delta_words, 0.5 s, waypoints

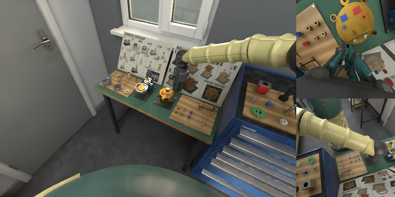R 190 633 664, 0 100 0, -29 0 96, 8. Camera 1473, 0 74 67, 100 0 0

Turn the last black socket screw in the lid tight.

R near 9 cw 29 open 15
